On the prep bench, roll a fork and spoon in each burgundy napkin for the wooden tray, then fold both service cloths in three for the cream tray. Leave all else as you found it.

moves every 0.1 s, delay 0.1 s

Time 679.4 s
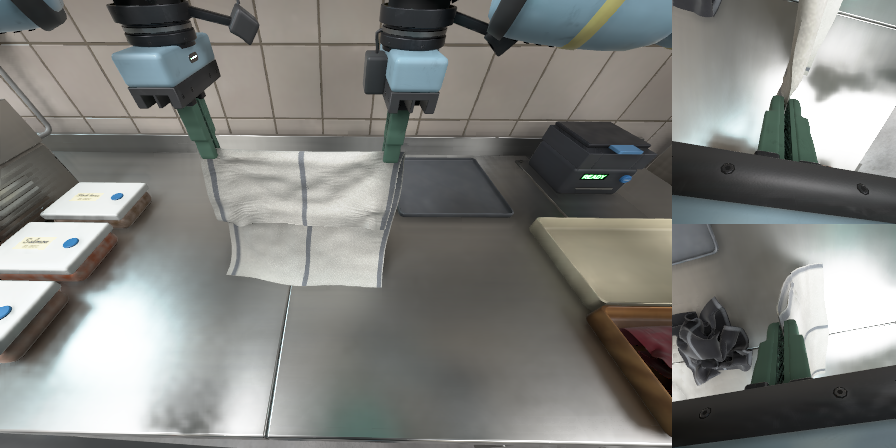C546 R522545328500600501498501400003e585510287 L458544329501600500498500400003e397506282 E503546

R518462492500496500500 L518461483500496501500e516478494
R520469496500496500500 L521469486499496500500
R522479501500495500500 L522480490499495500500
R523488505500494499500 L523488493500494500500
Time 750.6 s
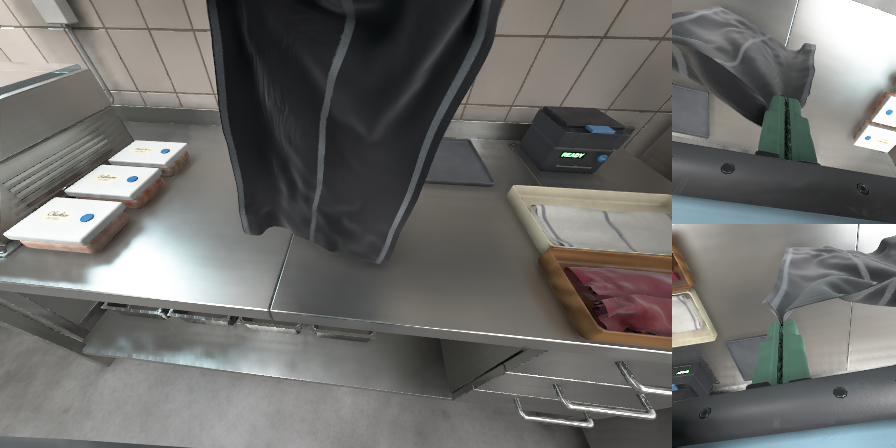C546 R532499319500599510400500506002e580485270 L479499323501599511400500506003e425485278 E503546

hold
hold
hold
hold
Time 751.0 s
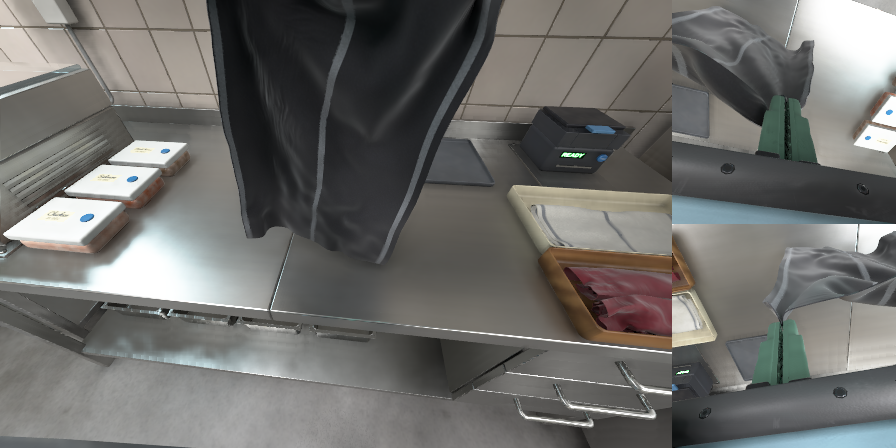C546 R532499319500599510400500506002e580485270 L479499323501599511400500506003e425485278 E503546

hold
hold
hold
hold
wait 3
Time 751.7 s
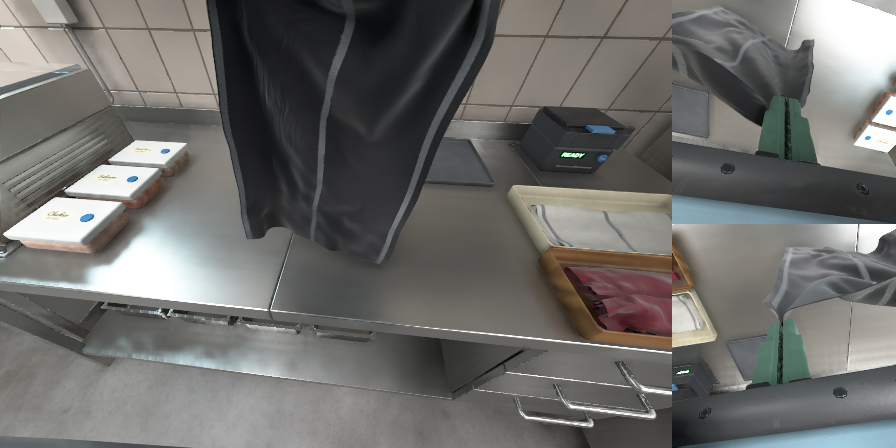C546 R532499319500599510400500506002e580485270 L479499323501599511400500506003e425485278 E503546

hold
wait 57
R498498499501501500500 L499505501501501500500
R496496499502502500500 L498510502502502500500
R495495499503501499500 L497512502
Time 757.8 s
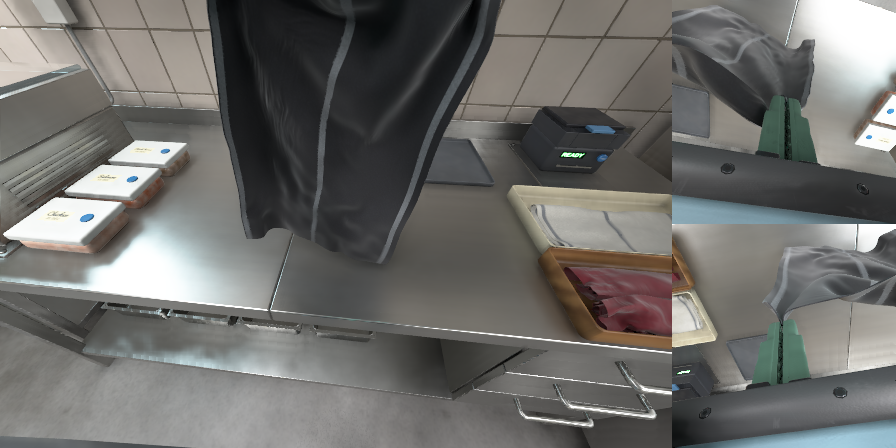C546 R531498319500599511400500507002e580485270 L479500323501599512400500507003e424486278 E503546

R496495500 L497512501502500500500
R496496500501500500500 L497512500
R497497500 L498510500
R498499500 L499506500
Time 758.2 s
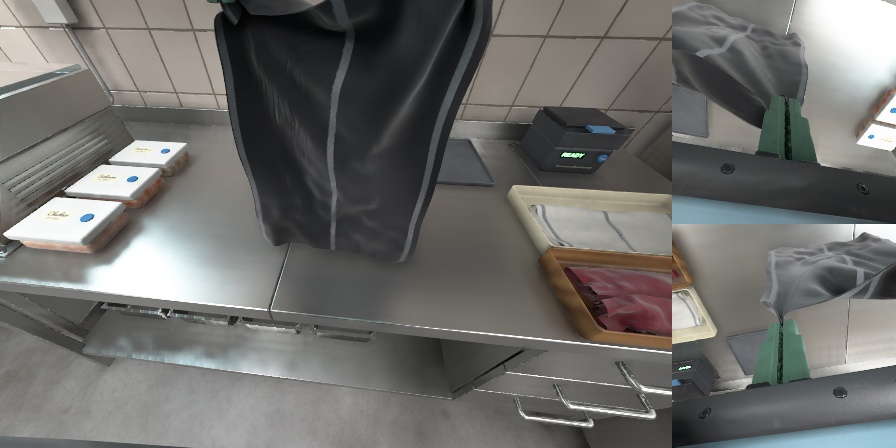C546 R529496319501599514400500508002e578483269 L477506323501599514400500508003e420488279 E503546

hold
hold
hold
hold
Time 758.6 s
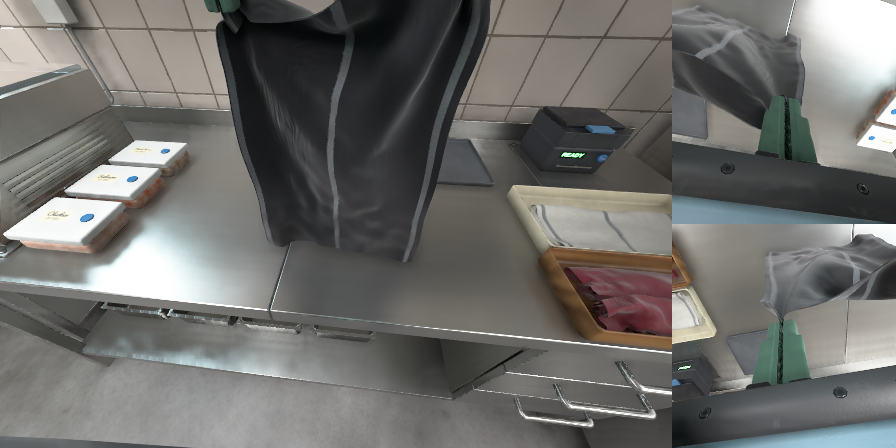C546 R529496319501599514400500508002e578483269 L477507323501599514400500508003e419488280 E503546

hold
hold
hold
hold
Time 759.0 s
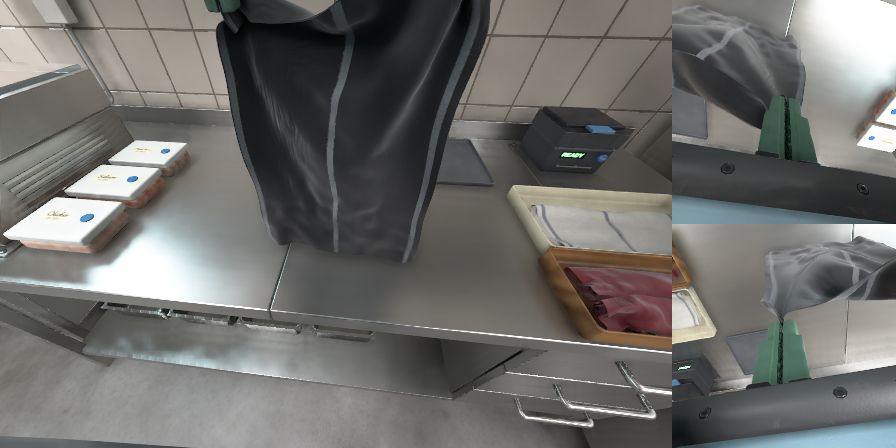C546 R529496319501599514400500508002e578483269 L477507323501599514400500508003e419488280 E503546

hold
hold
hold
hold
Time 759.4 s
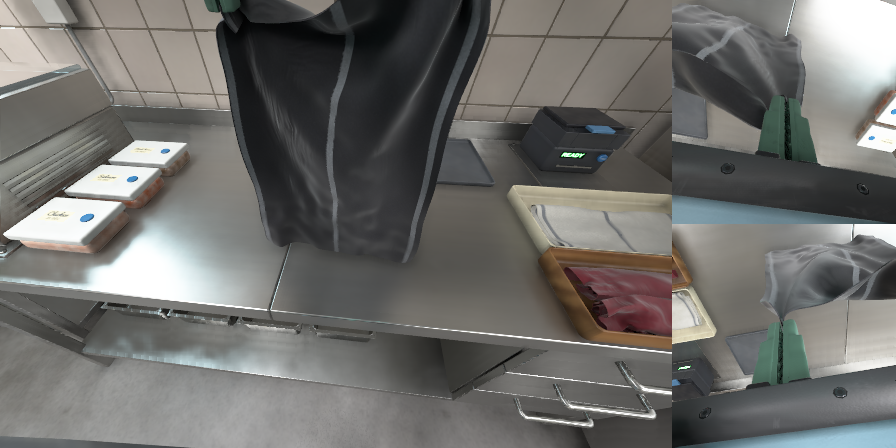C546 R529496319501599514400500508002e578483269 L477507323501599514400500508003e419488280 E503546

hold
hold
hold
hold
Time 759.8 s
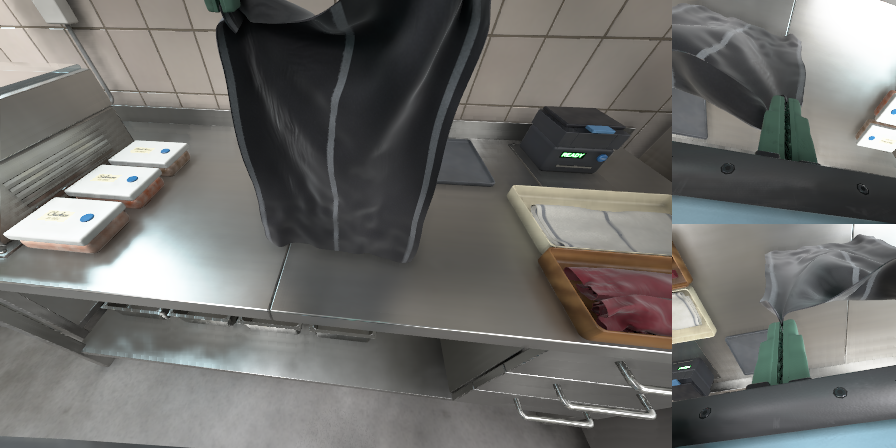C546 R529496319501599514400500508002e578483269 L477507323501599514400500508003e419488280 E503546

hold
hold
hold
hold
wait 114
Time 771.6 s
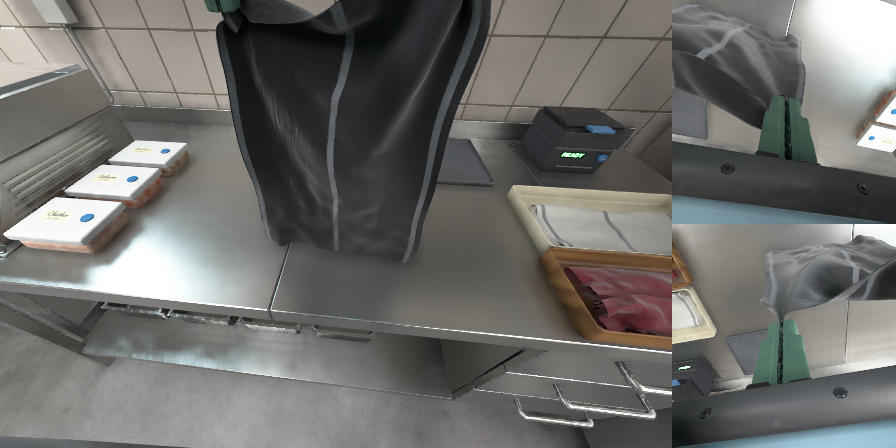C546 R529496319501599514400500508002e578483269 L477507323501599514400500508003e419488280 E503546

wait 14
R500499500 L500499500
R500494500502500500500 L500495500502500500500
R500488500504500500500 L500490500504500499500
R499485500506500500500 L500486499506500499500
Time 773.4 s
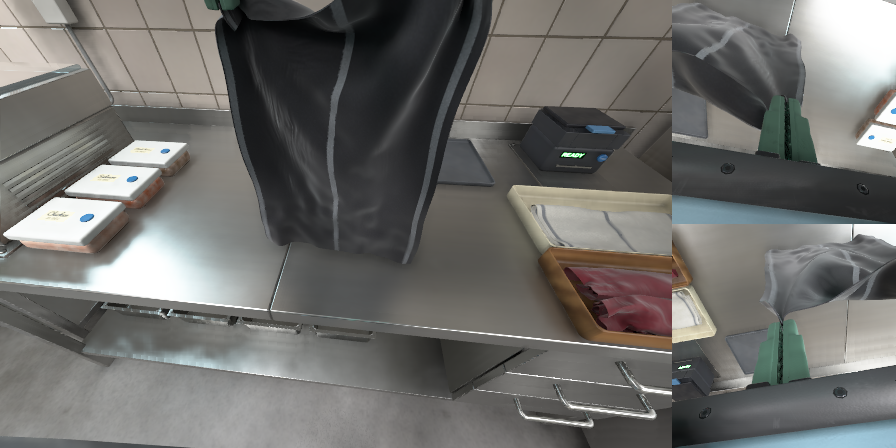C546 R529495319501599515400500508002e577483269 L477506323501599515400500508003e419488279 E503546

R499486500506500499500 L500486500506500500500
R500491500504500499500 L500492500504500500500
L500498500
hold
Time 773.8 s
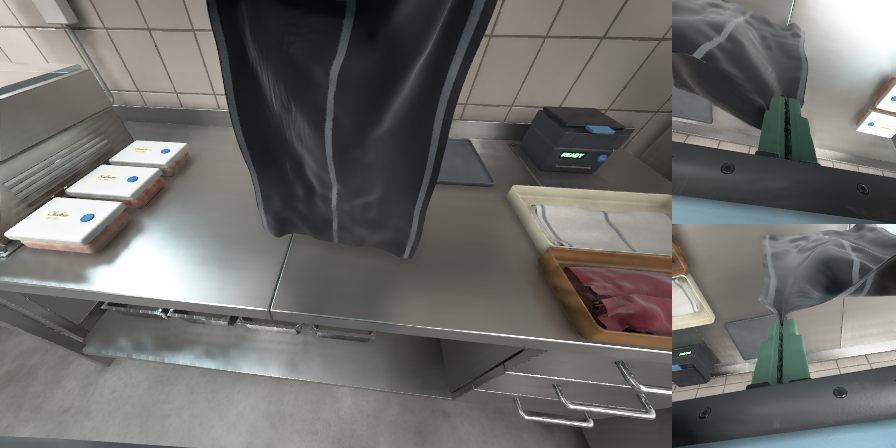C546 R529490319502598522400500508002e576481267 L477501323501597522400500508003e419486277 E503546

hold
hold
hold
hold
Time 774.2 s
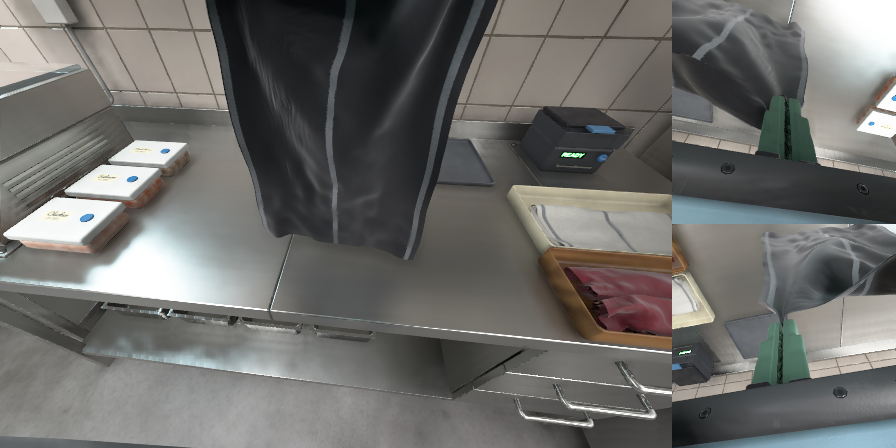C546 R529490319502597522400500508002e576481267 L477501323502597522400500508003e419486277 E503546

hold
hold
hold
hold
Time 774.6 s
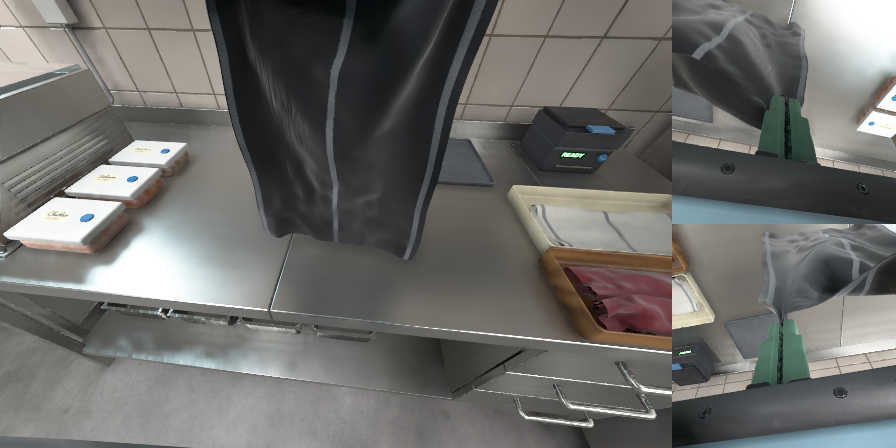C546 R529490319502597522400500508002e576481267 L477501323502597522400500508003e419486277 E503546

hold
hold
hold
hold
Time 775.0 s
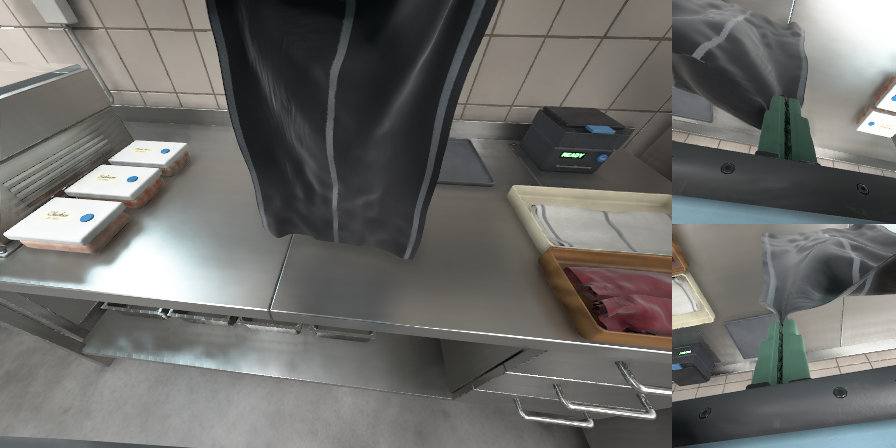C546 R529490319502597522400500508002e576481267 L477501323502597522400500508003e419486277 E503546

hold
hold
hold
hold
hold
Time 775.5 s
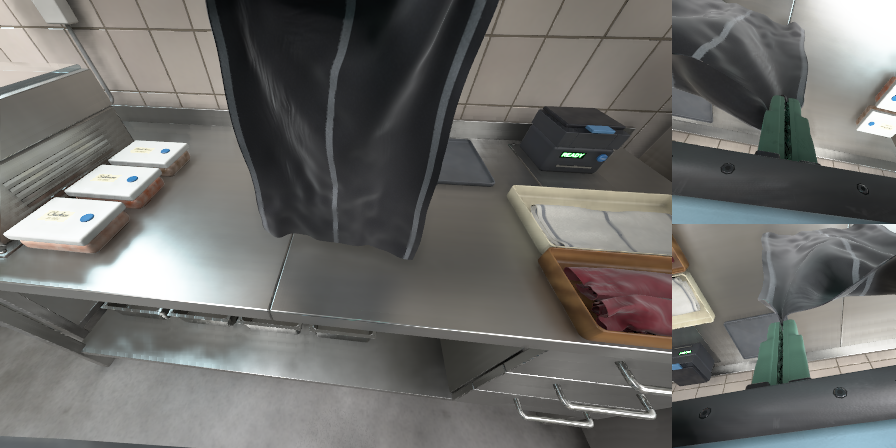C546 R529490319502597522400500508002e576481267 L477501323502597522400500508003e419486277 E503546

R499501493499500500500 L499501493499500500500
R498501486498500500500 L498503487498500500500e493498495
R498502485498500500500 L497504486498500500500
R497504489498500500500 L497505489498500500500
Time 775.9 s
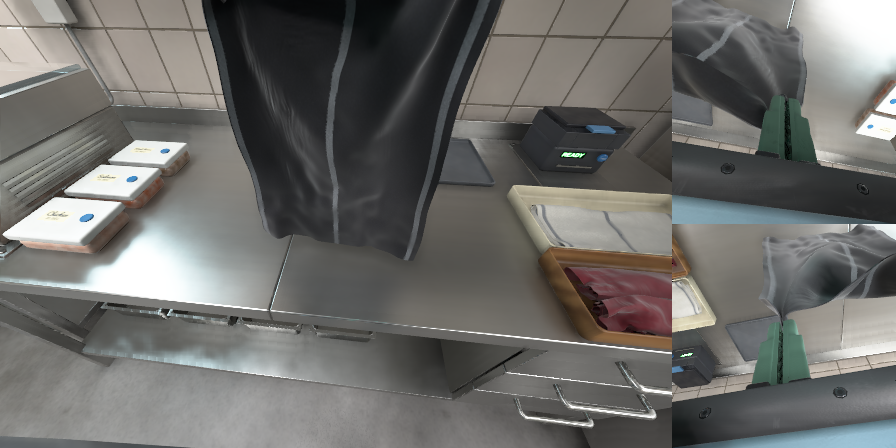C546 R528490316502598521400500508002e577480266 L477501320502598521400500508003e417486276 E503546

R497506497 L497507497
R497508506 L497509506
R497511517e495504506 L497512517
R497514527e491506509 L498514527
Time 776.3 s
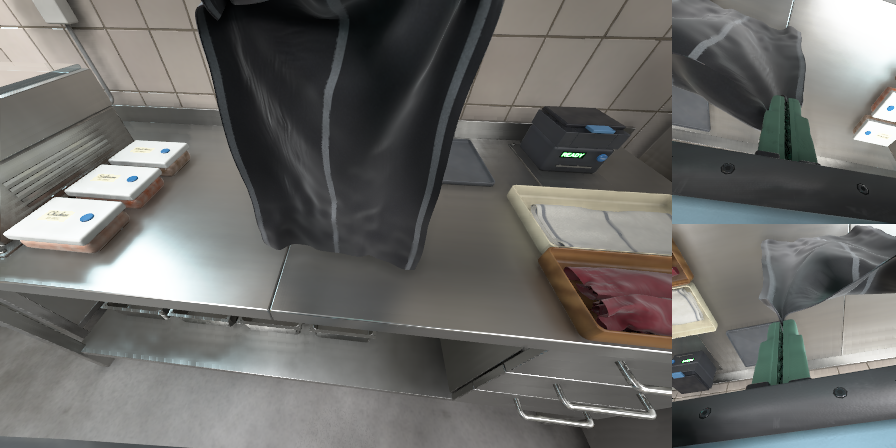C546 R527492314502598519400500508002e578481267 L476504319502598519400500508003e414487276 E503546

R498518533e491510513 L499519533
R498523536502500500500e493513514 L499523535502500500500
R498527536504500500500e497514514 L498526535504500500500
R498529533505500500500e500514513 L498529534505500500500
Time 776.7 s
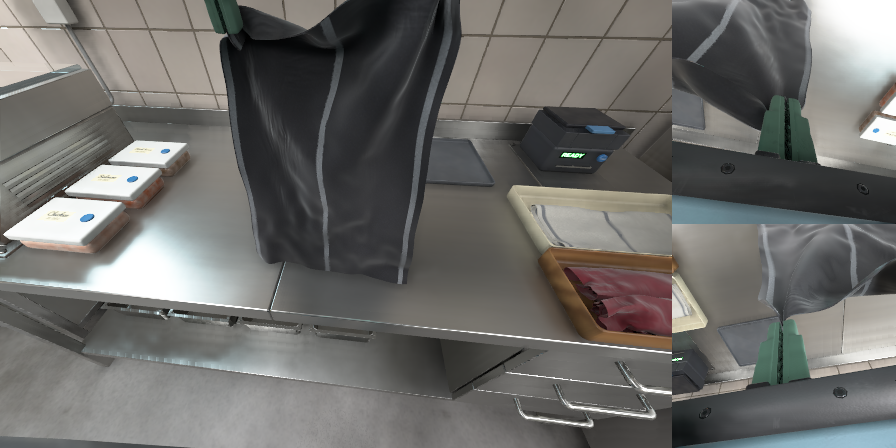C546 R526501328502598520400500508002e574485272 L475512332502598520400500508003e416492281 E503546

R498531531505500500500 L498530532505500499500
R499532530505500500500 L499531530505500499500
R499531528504500500500 L499530528504500500500
R500531526503499500500 L500530526503500500500
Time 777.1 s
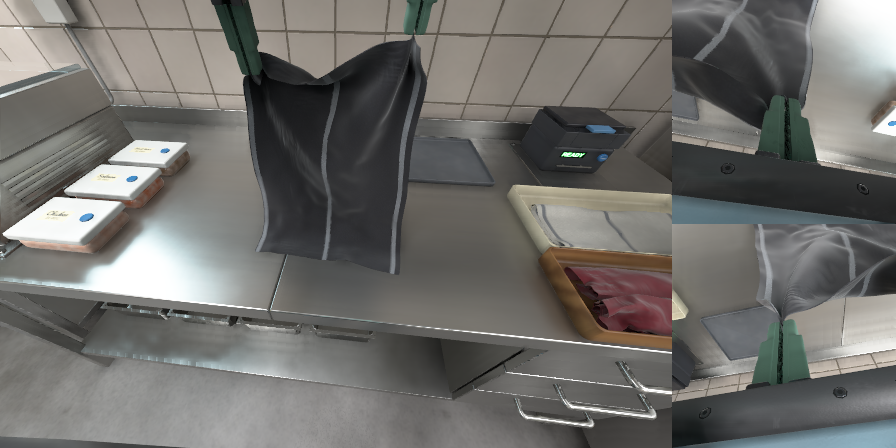C546 R526514342503596527400500509002e575492278 L474526347502596527400500508003e416499287 E503546

R500530524502499500500 L501529524503500499500
R500527521502500500500e500511508 L501527520e502511506
R500516512 L500516512501500500500
R500505503501500500500
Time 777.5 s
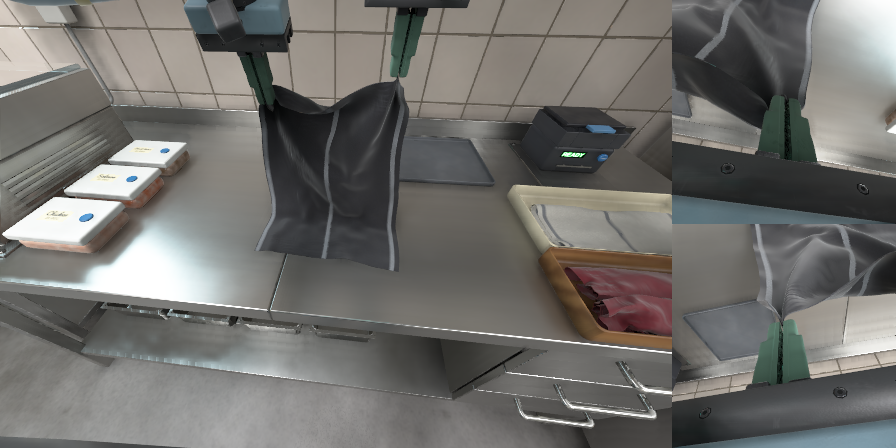C546 R526526352503596529400500508002e574498283 L474537356503595530400500508003e417505291 E503546

L500499499
hold
hold
hold
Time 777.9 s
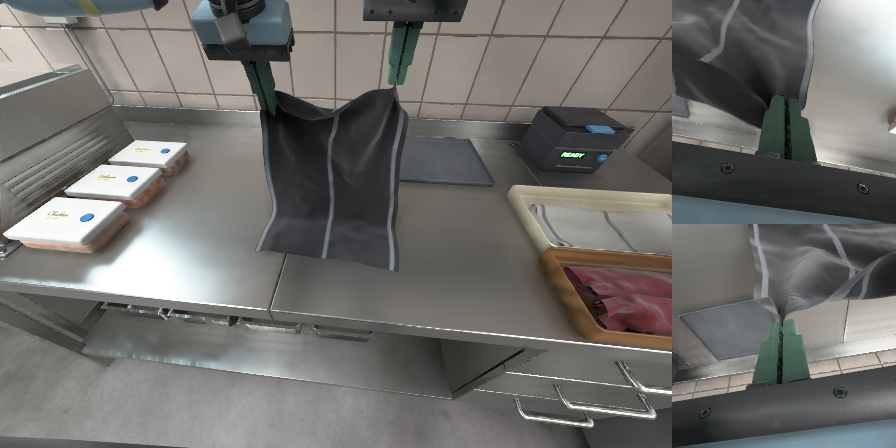C546 R526529354503595531400500508002e574499283 L474540358502595530400500508003e417505291 E503546

hold
hold
hold
hold
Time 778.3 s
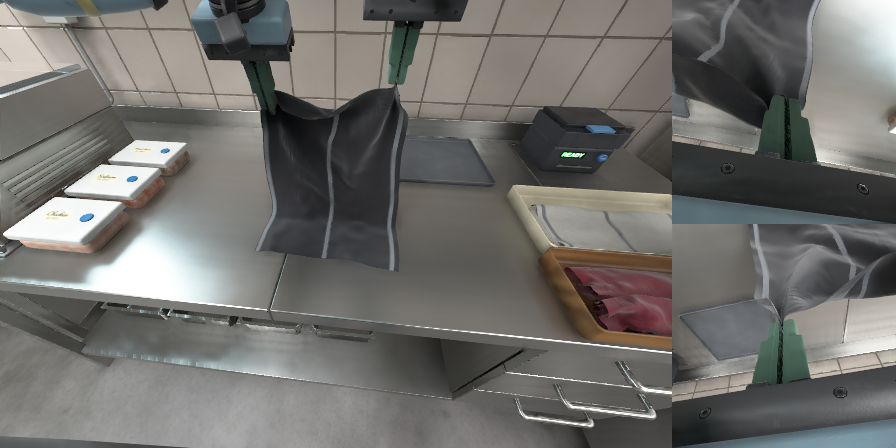C546 R526529354503595531400500508002e575499283 L474540358502595530400500508003e417505291 E503546

hold
hold
hold
hold
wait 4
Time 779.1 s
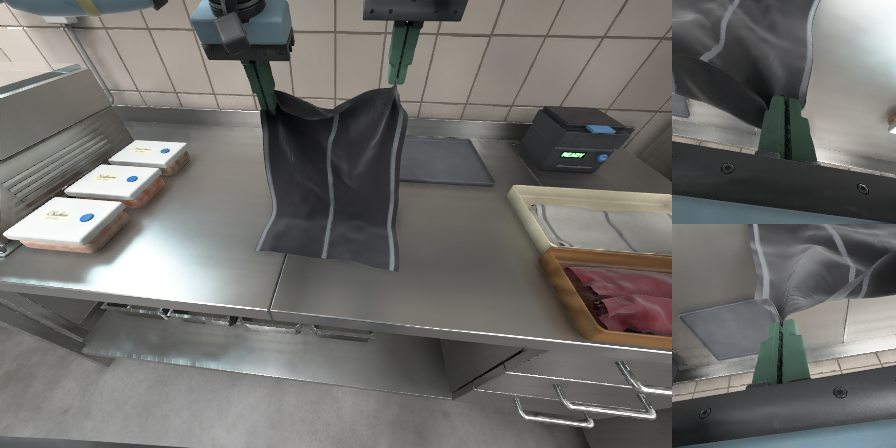C546 R526529354503595531400500508002e575499283 L474540358502595530400500508003e417505291 E503546

hold
hold
hold
hold
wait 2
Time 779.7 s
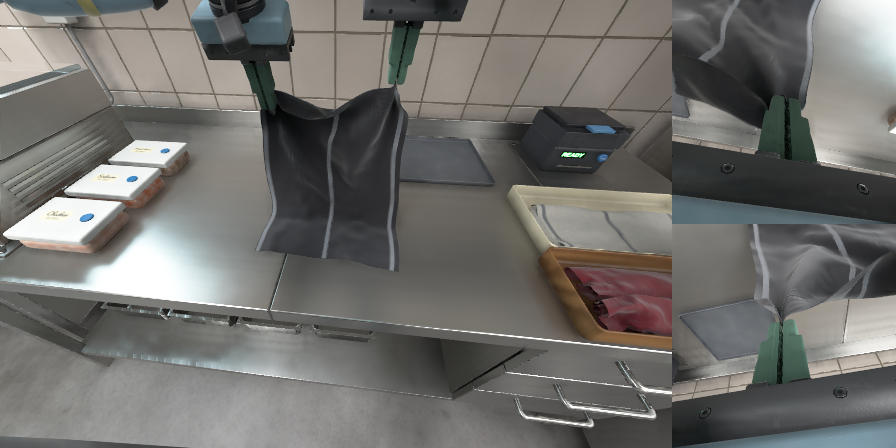C546 R526529354503595531400500508002e574499283 L474540358502595530400500508003e417505291 E503546

hold
hold
hold
hold
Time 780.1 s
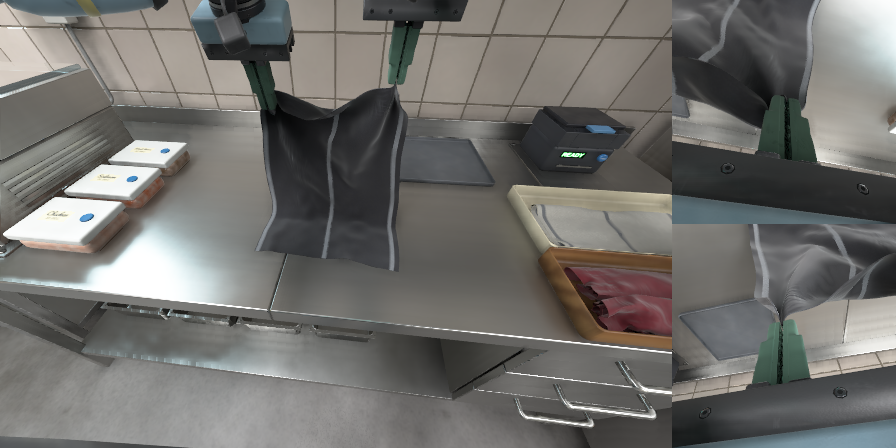C546 R526529354503595531400500508002e574499283 L474540358502595530400500508003e417505291 E503546

hold
hold
hold
hold
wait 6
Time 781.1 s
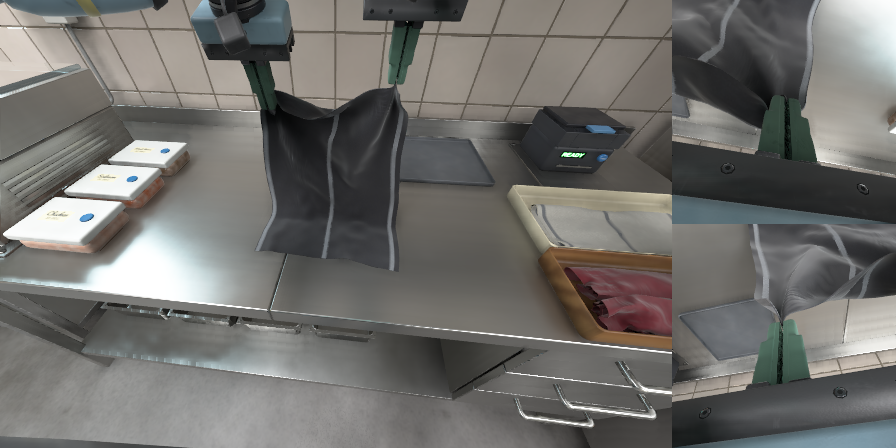C546 R526529354503595531400500508002e575499283 L474540358502595530400500508003e417505291 E503546

hold
hold
hold
hold
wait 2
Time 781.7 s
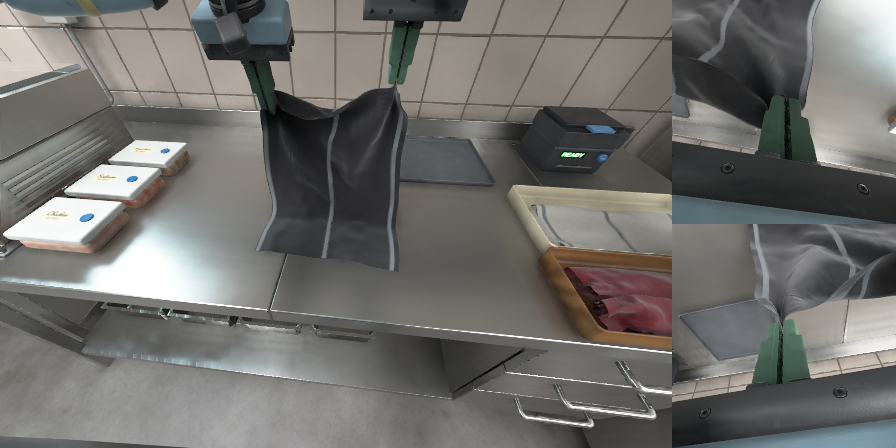C546 R526529354503595531400500508002e575499283 L474540358502595530400500508003e417505291 E503546

hold
hold
hold
hold
hold
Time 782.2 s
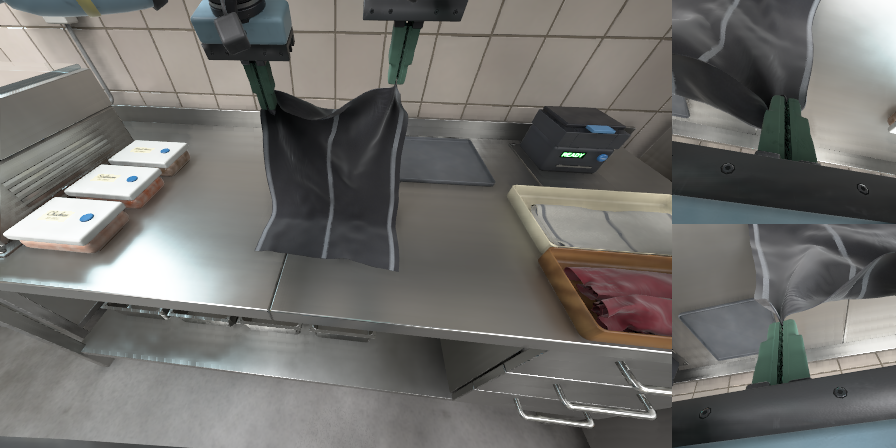C546 R526529354503595531400500508002e575499283 L474540358502595530400500508003e417505291 E503546

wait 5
R500500499
R500500498 L500500498 B502500500
R499499497 L499500496 B503500499
R499500496 L498500496 B505501498
R498501494 L498500494500499500500 B507501498
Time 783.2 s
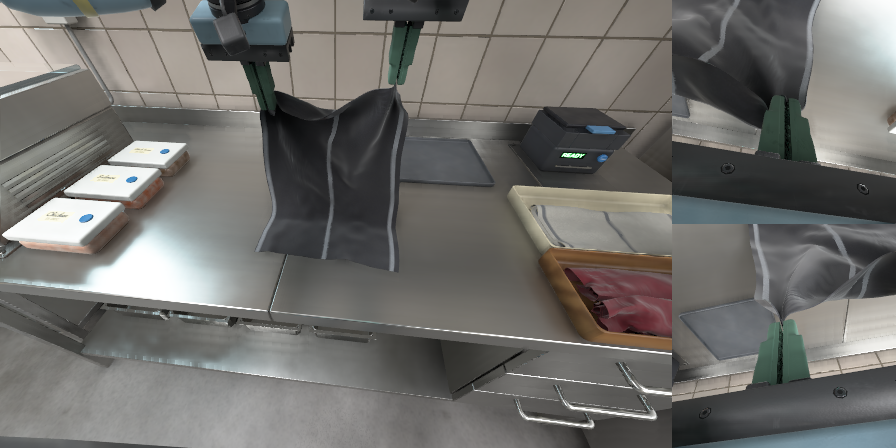C546 R526529353503595531400500508002e575499283 L474540358502595530400500508003e416505291 E503546

R497500492500499500500 L498500491 B508501498
R498500491 L498500490 B509501497
R498500489 L497500488 B511501497
R497500488 L497500487500499500500 B512501497
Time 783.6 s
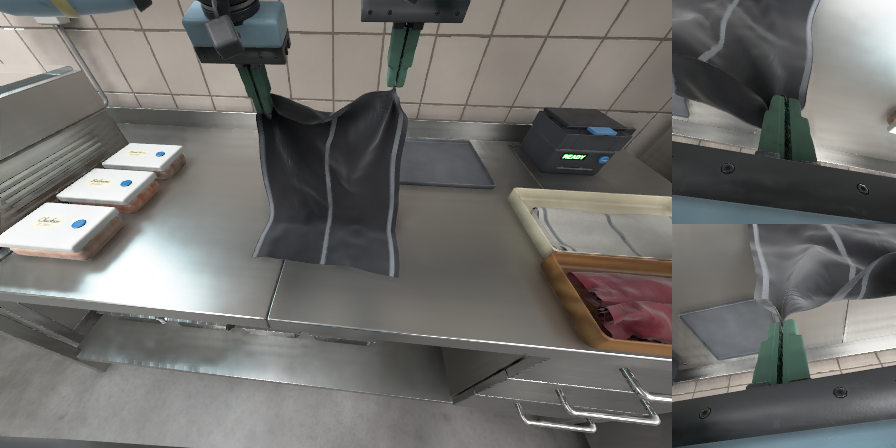C546 R525529350502595531400500507002e577498282 L473540354502595531400500507003e413505289 E503546

R497501488499499500500 L497500486 B513501496
R497500486 L496500485 B514502495
R497500485500499500500 L497500484500499500500 B515502496
R496500485 L496500484 B516502496
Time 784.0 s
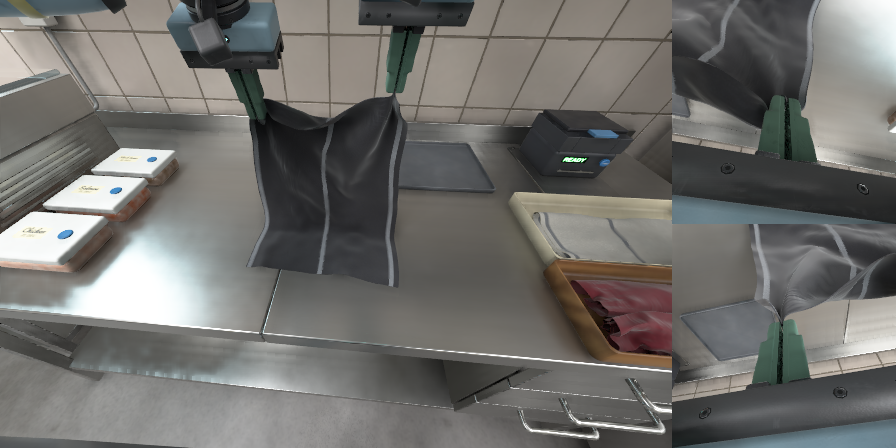C546 R523529345502595531400500507002e580497281 L472540348502595531400500506003e408504288 E503546

R496500485500499500500e506494494 L496500483499499500500 B516501495
R497500485 L496500483 B516501495
R498500484500499500500 L497500483500499500500 B516502495
R497500484 L497500484 B515502496
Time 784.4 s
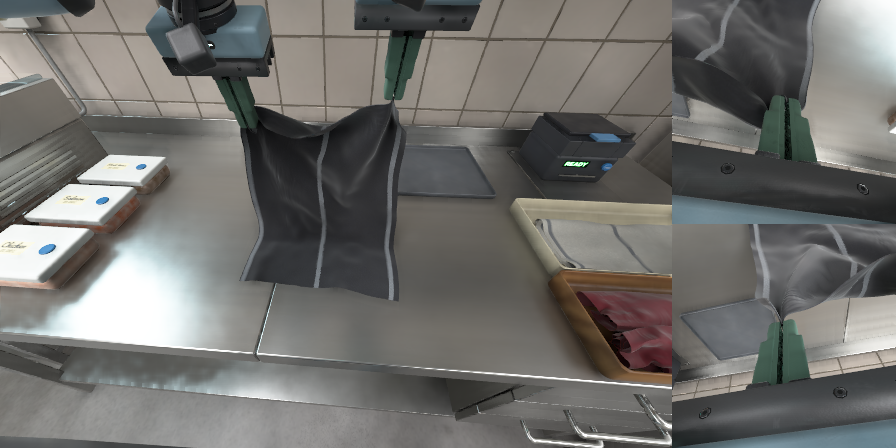C546 R522529338502595531400500505002e583495279 L470540341502595530400500505003e404503285 E503546

R496500486499499500500 L496500484500499500500 B514502496
R497500486499499500500 L497499484 B514502496
R498500487500499500500 L498499486e494496493 B514501496
R498500489500499500500 L498500487500499500500 B512501496
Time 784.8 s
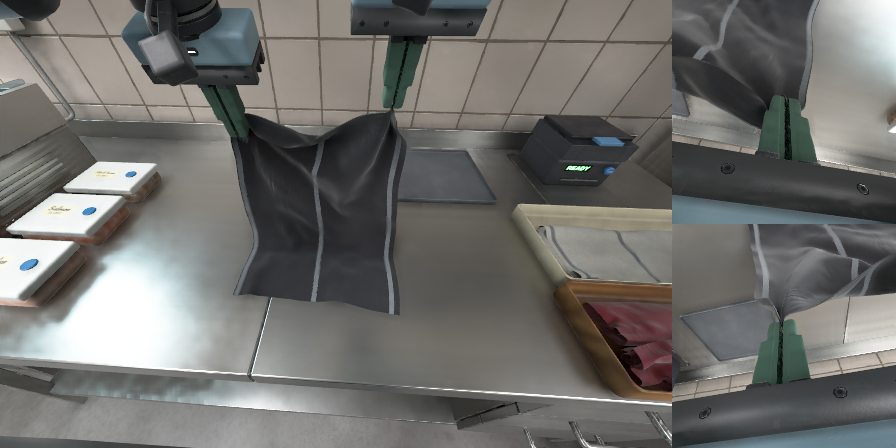C546 R520529331501595531400500504002e585494278 L469540333501595531400500503003e400503283 E503546

R499500490 L498500488 B511501497
R498499489500499500500 L498500489 B509501497
R498500491 L498500492 B508501498
R499500494 L499499493 B506501498
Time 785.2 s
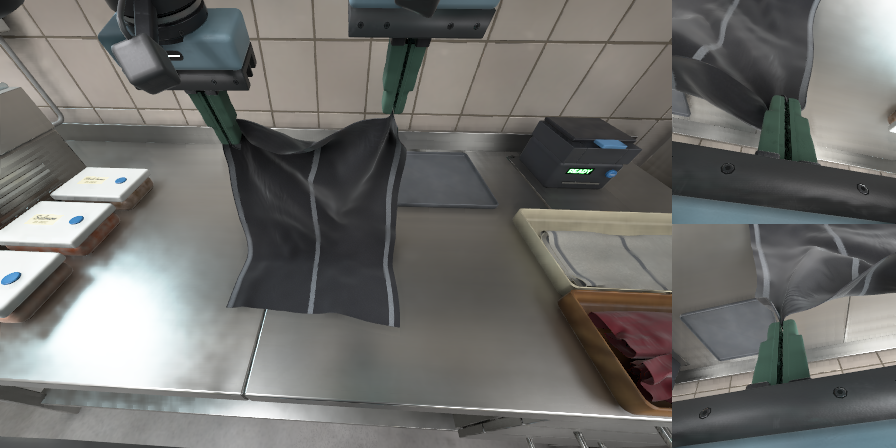C546 R519529326501595531400500503002e586493276 L468540327501595531400500503003e397502279 E503546

R499500496 L499499495500499500500 B505500499
R499500497e500496497 L499500497
hold
L500500499
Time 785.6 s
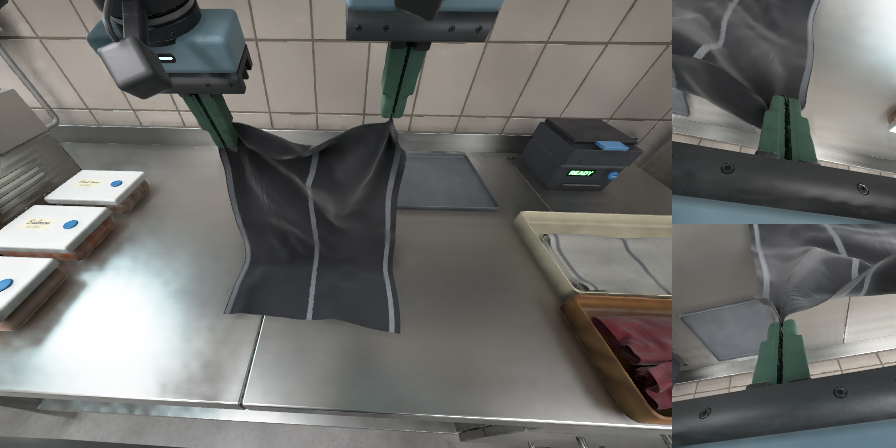C546 R519529324500595531400500502002e587492275 L467540325501595531400500502003e396501278 E503546

R500500499
hold
hold
hold
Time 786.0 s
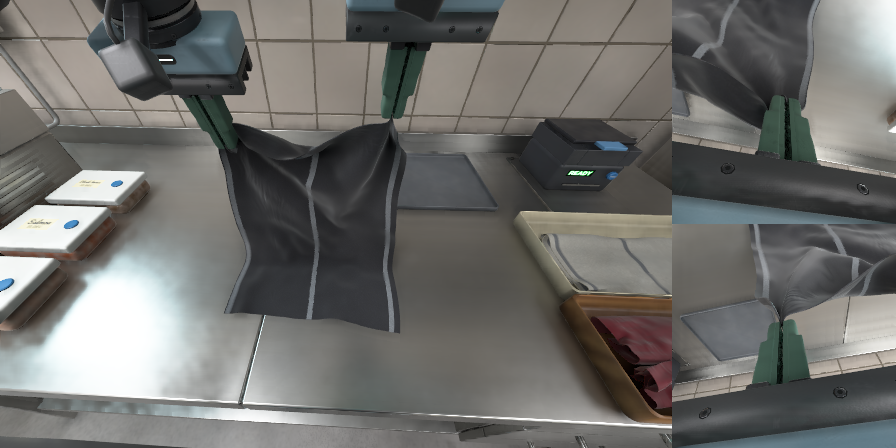C546 R519529324500595531400500502002e587492275 L467540325501595531400500502003e396501279 E503546

hold
hold
hold
hold
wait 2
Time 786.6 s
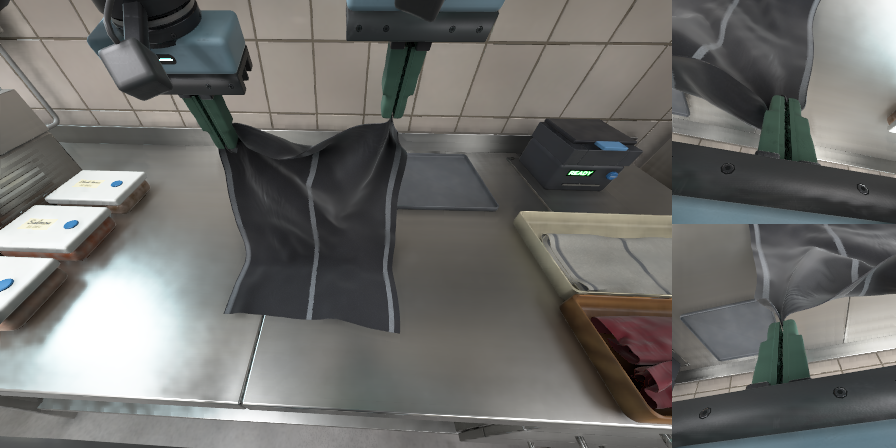C546 R519529324500595531400500502002e587492275 L467540325501595531400500502003e396501279 E503546

hold
hold
hold
hold
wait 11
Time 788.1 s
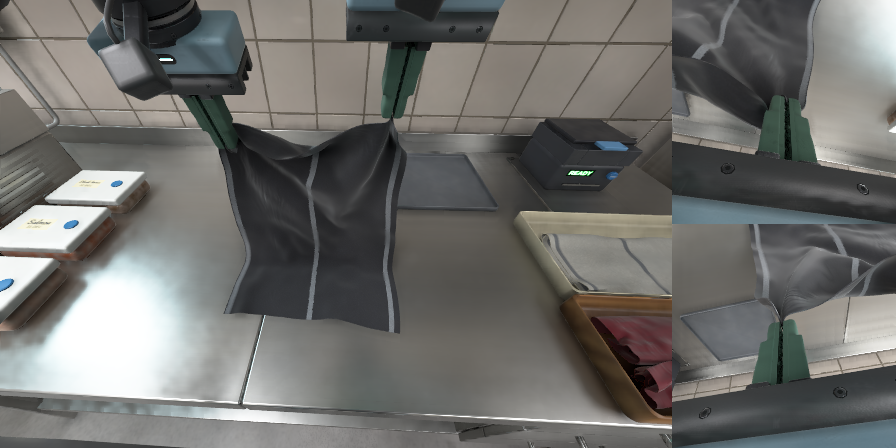C546 R519529324500595531400500502002e587492275 L467540325501595531400500502003e396501279 E503546

hold
hold
hold
hold
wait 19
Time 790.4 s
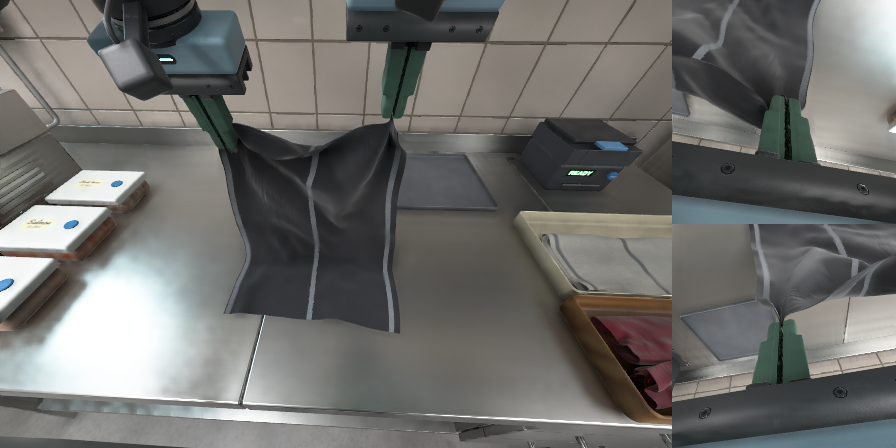C546 R519529324500595531400500502002e587492275 L467540325501595531400500502003e396501279 E503546

hold
hold
hold
hold
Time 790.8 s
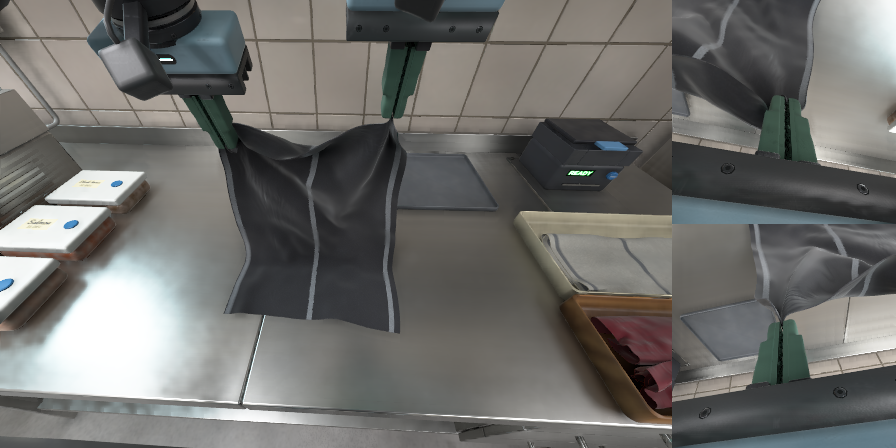C546 R519529324500595531400500502002e587492275 L467540325501595531400500502003e396501279 E503546

hold
hold
hold
hold
hold
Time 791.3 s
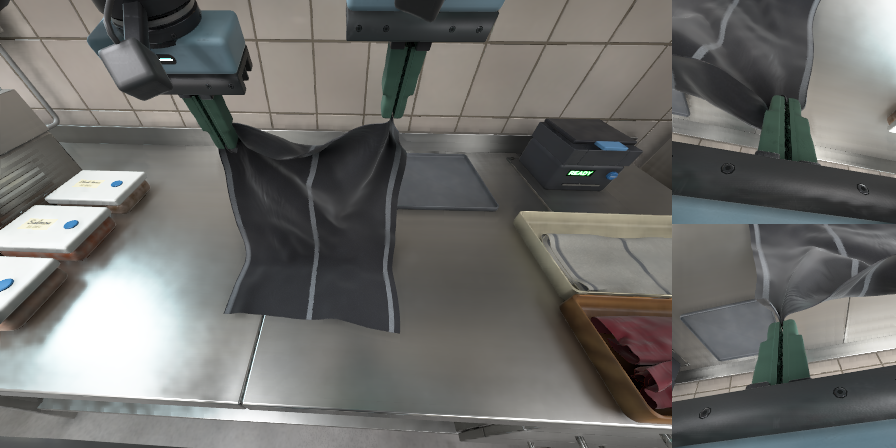C546 R519529324500595531400500502002e587492275 L467540325501595531400500502003e396501279 E503546

hold
hold
hold
hold
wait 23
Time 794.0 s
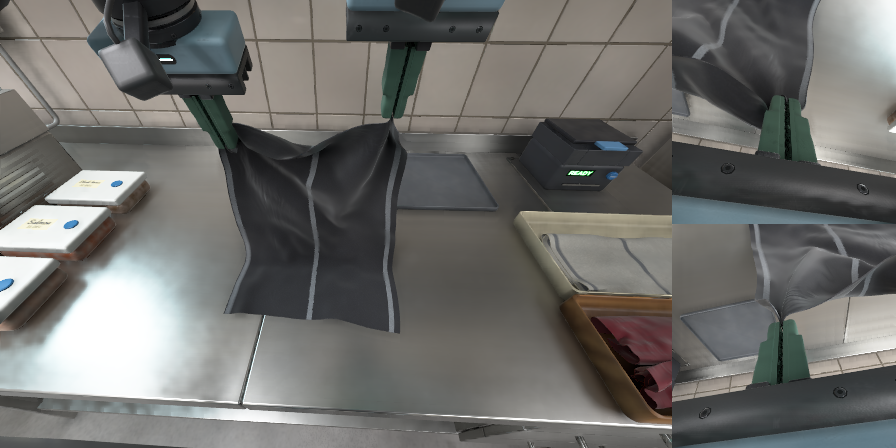C546 R519529324500595531400500502002e587492275 L467540325501595531400500502003e396501279 E503546

hold
hold
hold
hold
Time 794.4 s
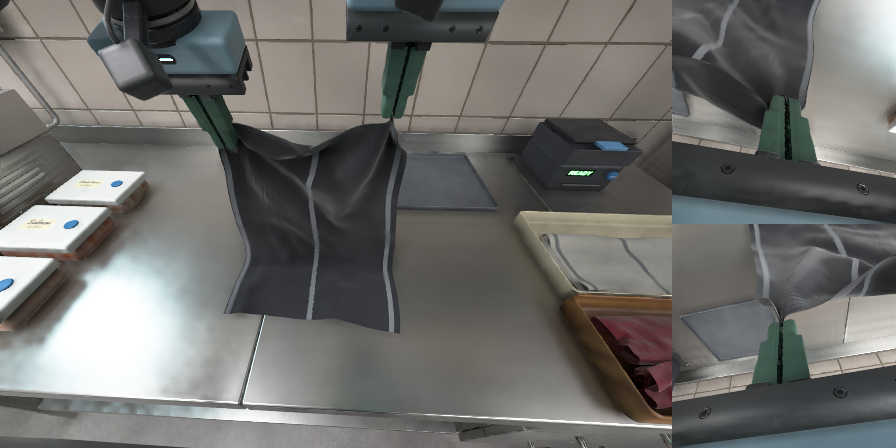C546 R519529324500595531400500502002e587492275 L467540325501595531400500502003e396501279 E503546

hold
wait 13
R500504504 L500504504
R500508509e499510508 L500508509e502510508
R501511512499500500500e499516512 L500511513499500500500e502515512
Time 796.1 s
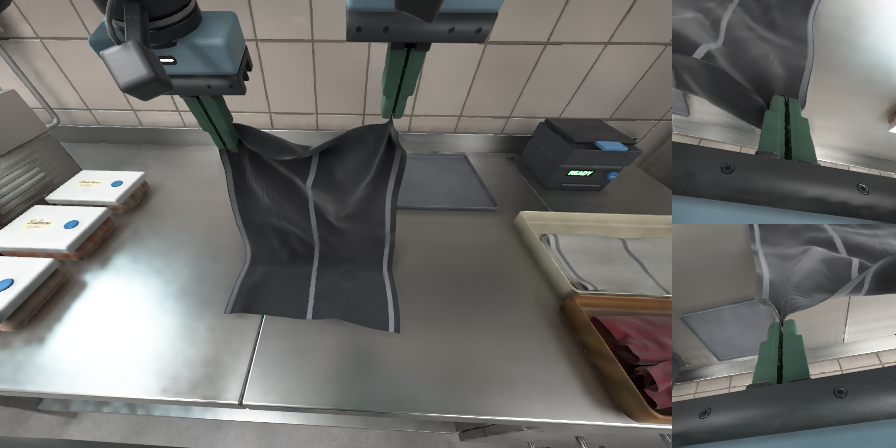C546 R519529324500595531400500502002e587493275 L467540325501595531400500502003e396502279 E503546

R501512514e499514511 L500513515e503513510
R501514515 L501515516
R501516515500499500500 L501517517500500500500
R501518516499499500500 L501518519499500500500
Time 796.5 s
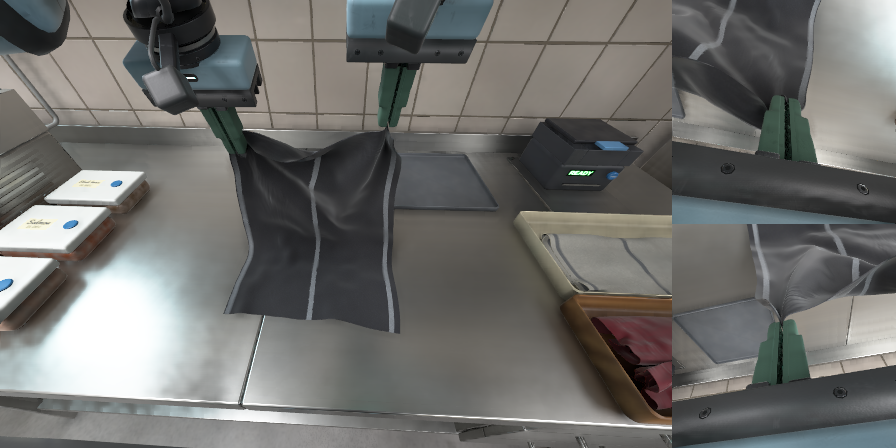C546 R519535330500595530400500502002e586499280 L467546332501595530400500502003e398507283 E503546

R501520519 L502520521
R500522519499500500500 L501522521
R501522519 L501522521499500500500
R501522518499500500500 L501522521
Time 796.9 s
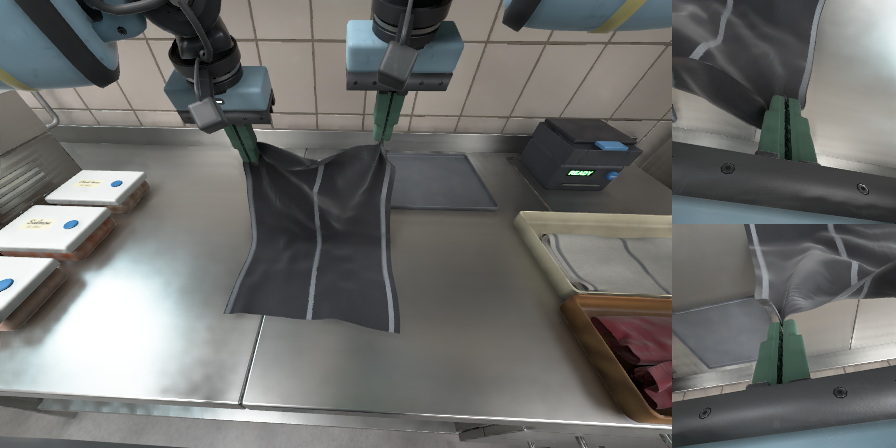C546 R520543337500596529400500502002e585504284 L468554340501596529400500502003e400512287 E503546

R501522517e495509506 L502522520499500500500
R500521516499500500500 L502522519
R500519515499500500500 L501521517499500500500
R501518514499500500500 L501519516499500500500
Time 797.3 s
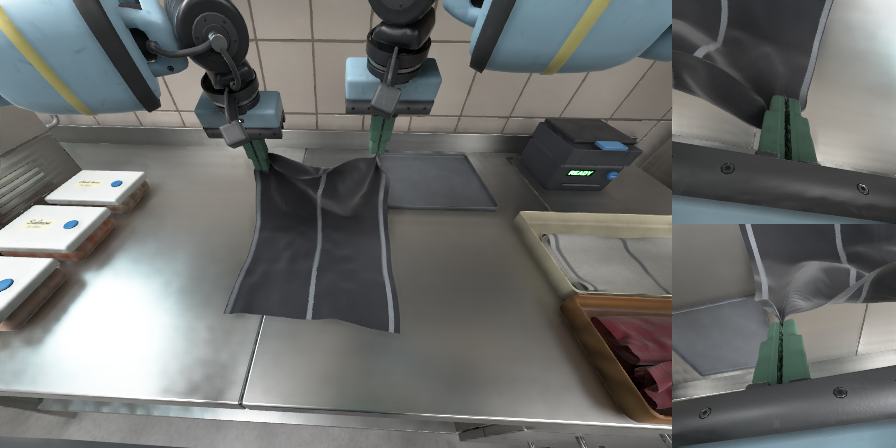C546 R520552345501596527400500502002e582509287 L468563349501596527400500502003e404518292 E503546

R501518512499500500500 L501517515499500500500
R500515510499499500500 L502515512499500500500
R500512508499500500500 L501513510
R500507504 L500507505
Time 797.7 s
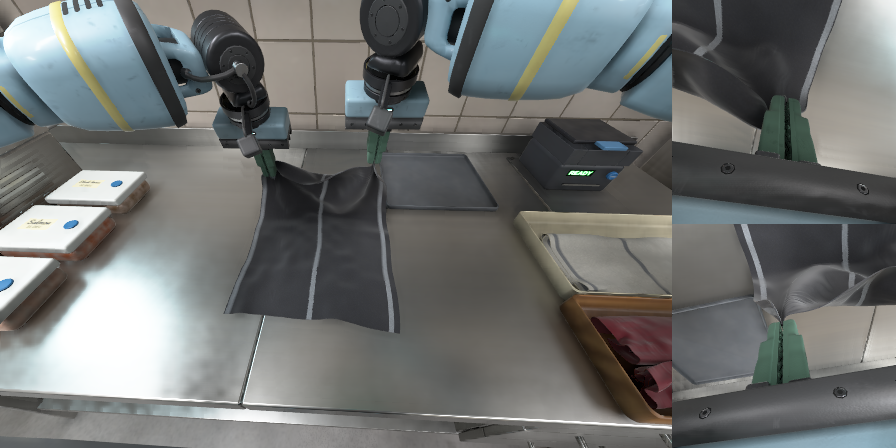C546 R520561351501597525400500501002e580514290 L469573356501597525400500502003e408522295 E503546

L500502501500500500500
hold
R500499500
hold
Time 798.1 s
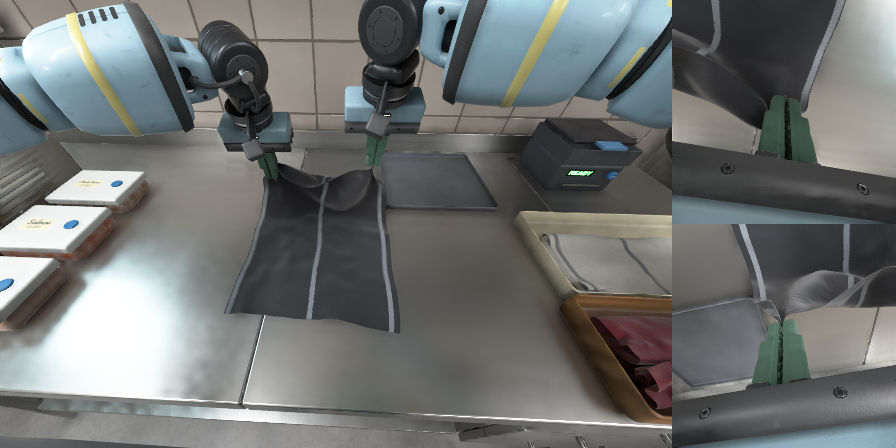C546 R520563352501597524400500502002e580515291 L469574358501597525400500502003e409523295 E503546

hold
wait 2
R500499500
hold
hold
